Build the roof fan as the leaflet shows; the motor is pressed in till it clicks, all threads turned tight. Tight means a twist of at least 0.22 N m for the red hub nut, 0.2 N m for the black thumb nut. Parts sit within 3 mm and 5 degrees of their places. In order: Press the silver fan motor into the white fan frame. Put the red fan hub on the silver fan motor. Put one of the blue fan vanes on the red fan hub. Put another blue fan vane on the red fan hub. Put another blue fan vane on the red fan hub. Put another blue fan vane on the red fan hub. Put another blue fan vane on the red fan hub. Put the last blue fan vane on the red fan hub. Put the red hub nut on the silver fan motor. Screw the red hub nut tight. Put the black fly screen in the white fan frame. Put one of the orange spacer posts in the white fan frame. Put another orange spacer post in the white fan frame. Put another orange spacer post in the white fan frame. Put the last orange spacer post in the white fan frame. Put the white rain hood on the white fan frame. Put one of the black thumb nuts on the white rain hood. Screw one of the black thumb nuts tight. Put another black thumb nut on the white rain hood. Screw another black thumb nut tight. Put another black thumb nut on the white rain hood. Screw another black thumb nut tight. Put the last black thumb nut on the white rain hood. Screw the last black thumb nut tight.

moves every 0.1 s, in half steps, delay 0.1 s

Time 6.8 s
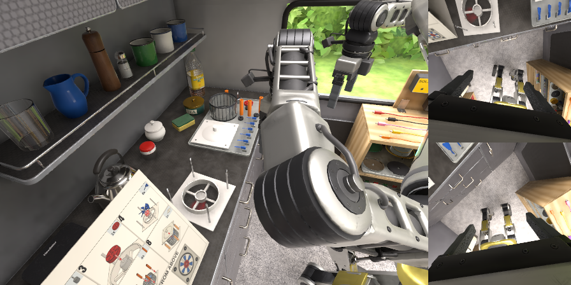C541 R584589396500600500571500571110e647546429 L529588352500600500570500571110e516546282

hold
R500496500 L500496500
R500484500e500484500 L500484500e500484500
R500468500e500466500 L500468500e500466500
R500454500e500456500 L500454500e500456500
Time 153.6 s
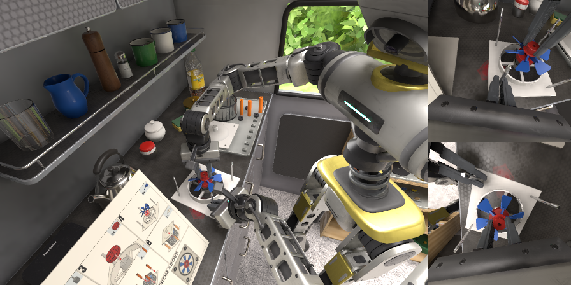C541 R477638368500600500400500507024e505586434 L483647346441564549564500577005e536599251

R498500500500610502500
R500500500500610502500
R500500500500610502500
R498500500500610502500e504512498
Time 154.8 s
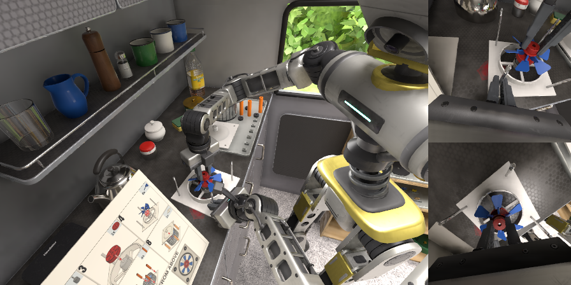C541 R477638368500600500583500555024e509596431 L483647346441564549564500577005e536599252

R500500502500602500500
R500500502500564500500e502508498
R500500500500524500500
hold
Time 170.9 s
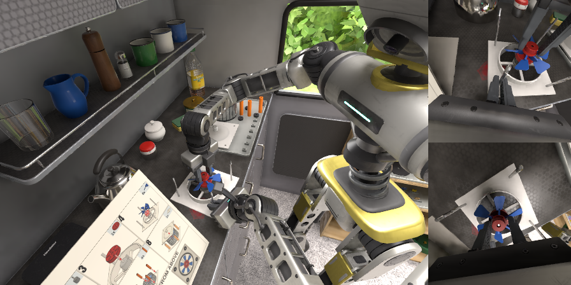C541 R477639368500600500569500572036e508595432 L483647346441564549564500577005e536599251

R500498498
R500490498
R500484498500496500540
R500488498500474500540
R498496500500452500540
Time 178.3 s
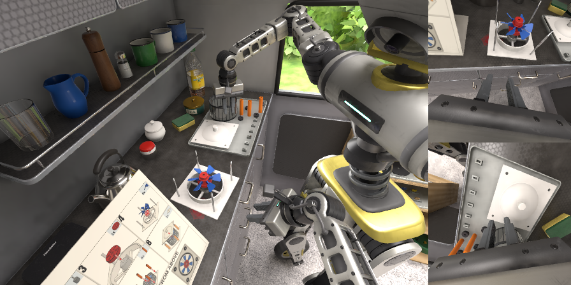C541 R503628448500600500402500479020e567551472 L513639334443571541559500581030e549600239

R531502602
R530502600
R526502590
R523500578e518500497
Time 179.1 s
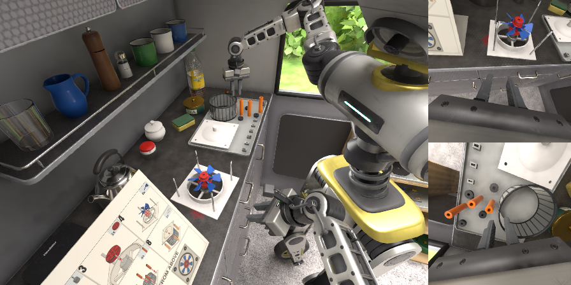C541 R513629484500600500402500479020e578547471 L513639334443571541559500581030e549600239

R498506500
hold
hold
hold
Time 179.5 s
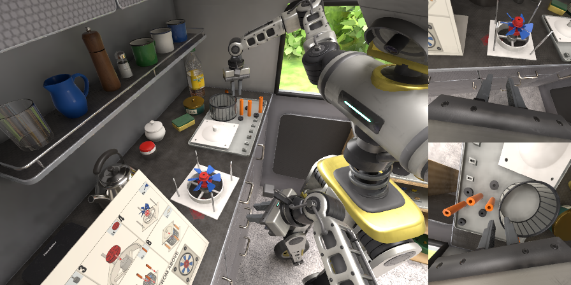C541 R513630484500600500402500479020e578547471 L513639334443571541559500581030e549600239

R498516500
R498532502
R498536502
R500528500
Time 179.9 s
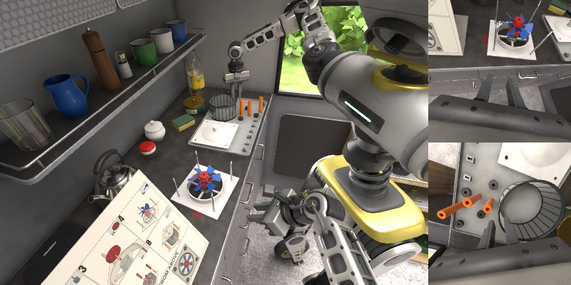C541 R512634485500600500402500479020e576548471 L513639334443571541559500581030e549600239

R500516500
hold
hold
R500498500500500500496
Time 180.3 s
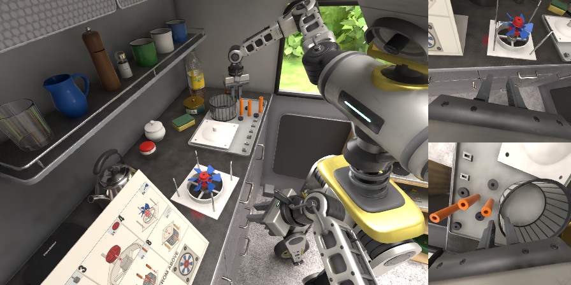C541 R512637485500600500402500479020e575549471 L513639334443571541559500581030e549600239

hold
R500500500500500500496
hold
R500500500500500500497
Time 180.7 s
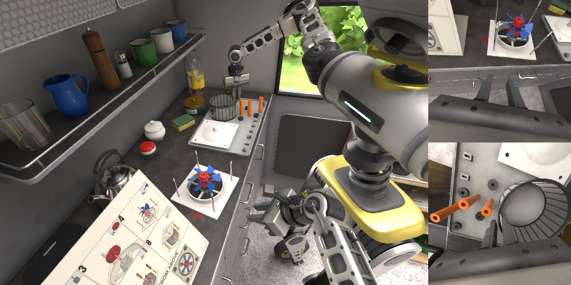C541 R512637485500600500402500479012e575549471 L513639334443571541559500581030e549600239

hold
R500500500500500500497
hold
hold
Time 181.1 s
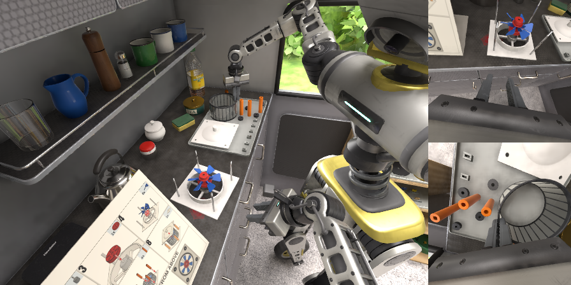C541 R512637485500600500402500479003e575549471 L513639334443571541559500581030e549600239

hold
R498478500500500500497
R498452500
R500426500
R502408498500500500506
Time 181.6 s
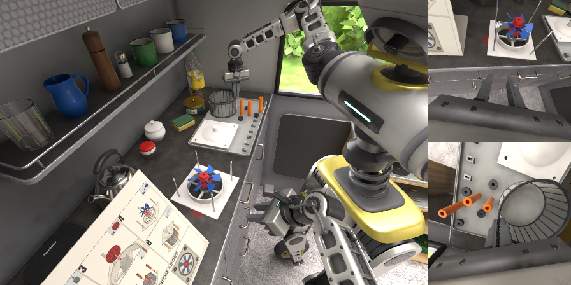C541 R512630485500600500402500479003e576547471 L513639334443571541559500581030e549600239

R499402488
R494408474500496500500
R485442443500488500500
R477476412498484500500
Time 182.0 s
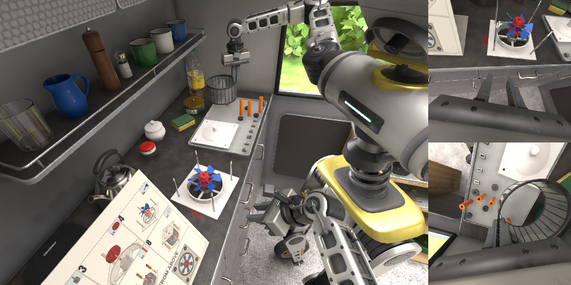C541 R511610481500600501403500477003e582544469 L513639334443571541559500581030e549600239

R473494398498482500500
R473498396500480500500e473518510
R473500396500480500500
R473498396498480500500
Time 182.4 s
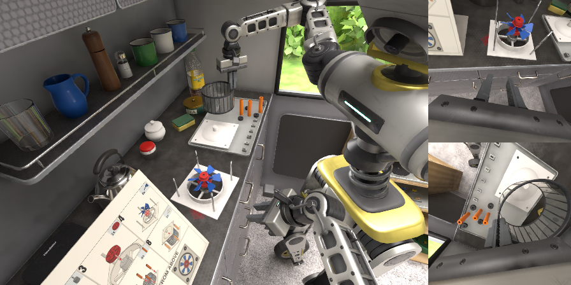C541 R506608458500600501407500463003e578545470 L513639334443571541559500581030e549600239

R473498396498482500500
R473498396500482500500
R475498396500480500500
R475498398498480500500
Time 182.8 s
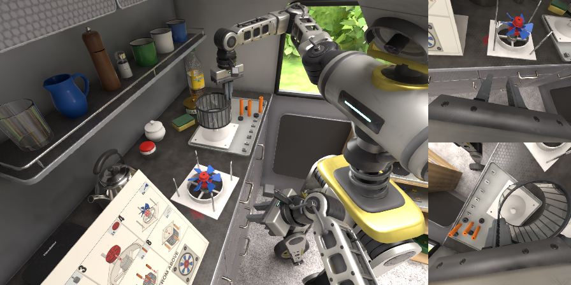C541 R501608435500600501413500450003e565551472 L513639334443571541559500581030e549600239

R473498398498482500500
R473498396498482500500
R473498396500480500500
R473496396500480500500
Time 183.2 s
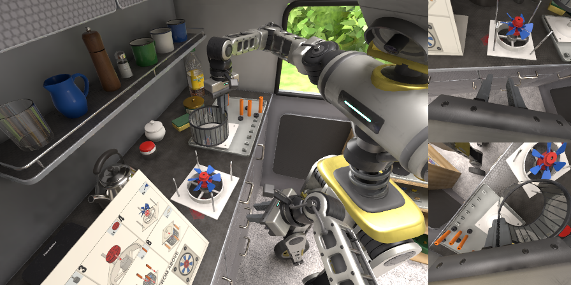C541 R495608413500600500422500438003e543564469 L513639334443571541559500581030e549600239

R473494396500480500500e392542437
R473498396498480500500e404516432
R476504400498482500500e418496435
R479516411500484500500e433486439
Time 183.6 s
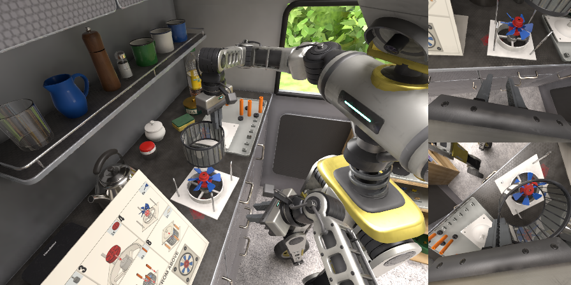C541 R490607390500600500432500427003e519573455 L513639334443571541559500581030e549600239

R486534447500490502500e465494465
R494544480
R502534498
R500518500498500500500
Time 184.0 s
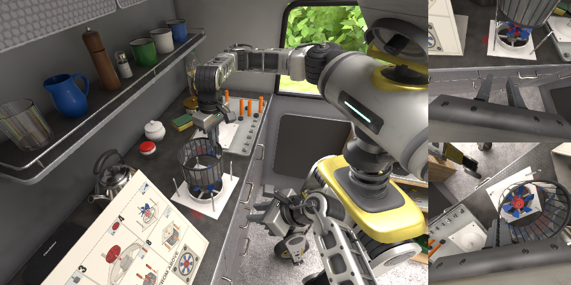C541 R488614380500600501436500423003e510573447 L513639334443571541559500581030e549600239

R500506500
R500502500
hold
hold
R500516500
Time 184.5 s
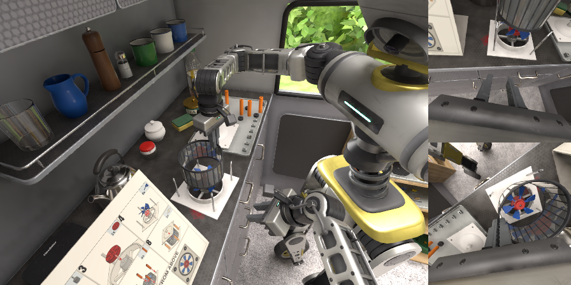C541 R488616380500600500436500423003e511574447 L513639334443571541559500581030e549600239

R500534502
R500548502
R498554500
R498550500
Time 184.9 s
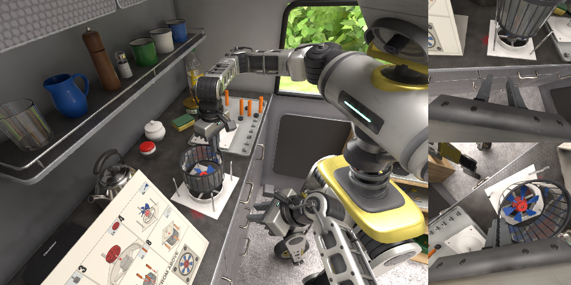C541 R488622380500600500436500423003e512576448 L513639334443571541559500581030e549600239

R500538500
R500524500
R500514500
R500510500
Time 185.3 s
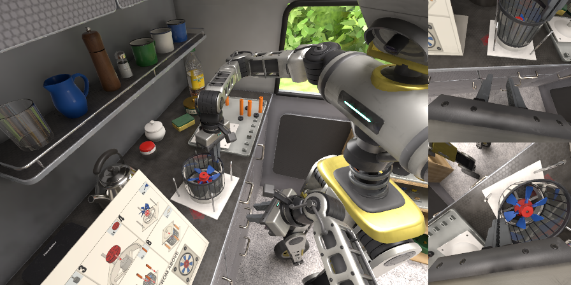C541 R487631380500600500436500423003e513580448 L513639334443571541559500581030e549600239

R500510500
R500510500
R500510500
R500508500
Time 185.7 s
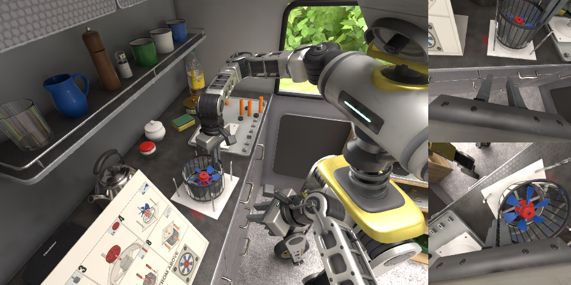C541 R487633380500600500436500423003e513580448 L513639334443571541559500581030e549600239

hold
hold
hold
R500504500
R500510500
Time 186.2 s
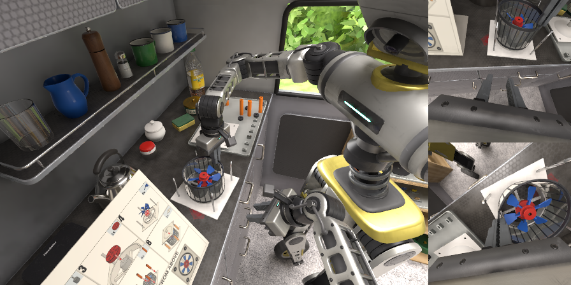C541 R487634380500600500436500423003e513581448 L513639334443571541559500581030e549600239

R500514500
R500512500500500500517
R500508500
hold
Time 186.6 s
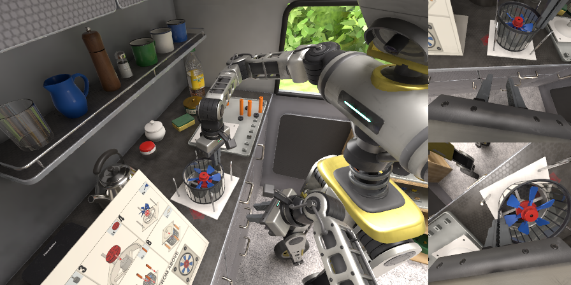C541 R487637380500600500436500423011e514582448 L513639334443571541559500581030e549600239

hold
hold
hold
R500478500
R502460506500500500509
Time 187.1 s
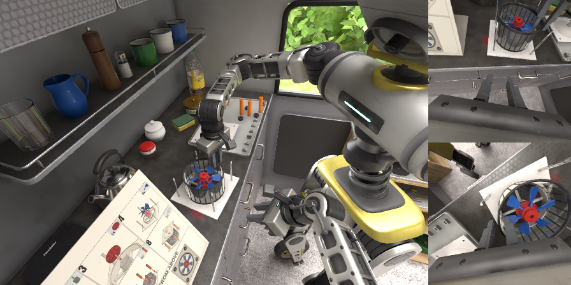C541 R487637380500600500436500423020e514582448 L513639334443571541559500581030e549600239

R508460529500504500500
R513472559500508500500
R519486583500510500500
R522496595500510498500
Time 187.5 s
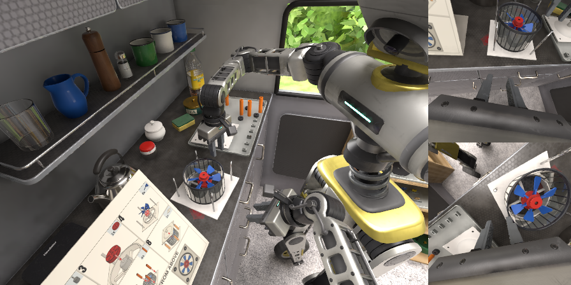C541 R489629389499600500433499426029e518578453 L513639334443571541559500581030e549600239

R524500598500512498500
R524500600500512500500
R526500600500512500500
R528500598500512500500
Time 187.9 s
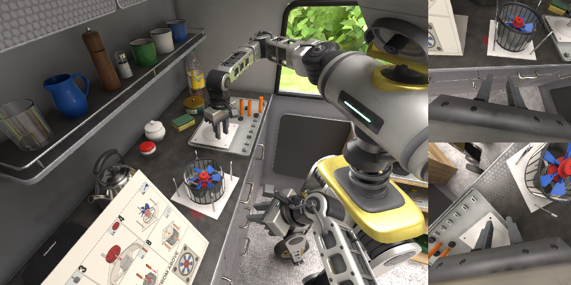C541 R494629411500600500427500432029e536569467 L513639334443571541559500581030e549600239

R530500596502512500500 L500500500500498500500
R532500598502512500500
R534498597500512500500e585454507
R536498595500512500500e582460501
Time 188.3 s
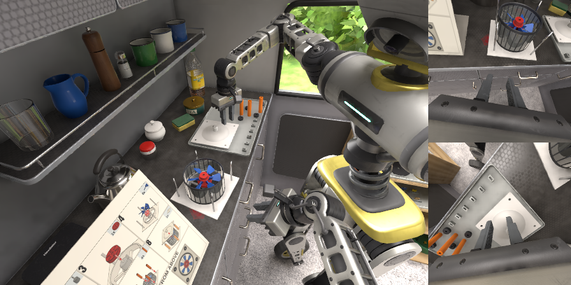C541 R501629433500600500421500439029e556558472 L513639334442571541558500581030e549600239

R538500593500512500500e576464496
R540500595500512498500
R538498595500512500500
R538498595502512500500
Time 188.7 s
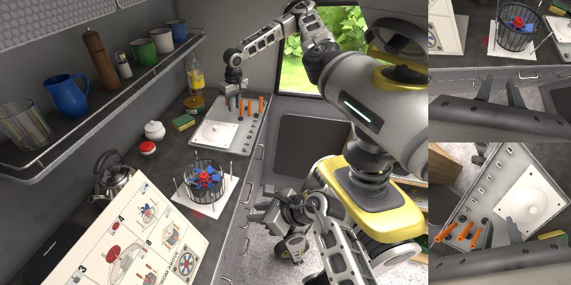C541 R509629453500600499416500446029e573549472 L513639334442571541558500581030e549600239

R536500591502512500500
R533500582500510500500
R526500566500508500500
R520500547500506500500
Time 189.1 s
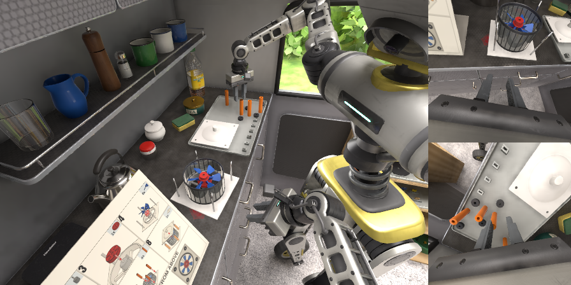C541 R516628472500600500412500453029e582545469 L513639334442571541558500581030e549600239

R510502525
R503506508
hold
hold
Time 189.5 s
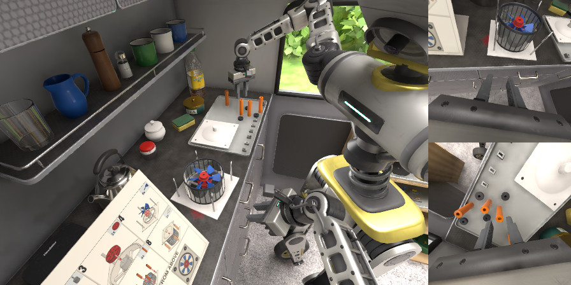C541 R518629477500600499411499455029e583544469 L513639334442571541558500581030e549600239

hold
R500514500
R498528500
R498534502
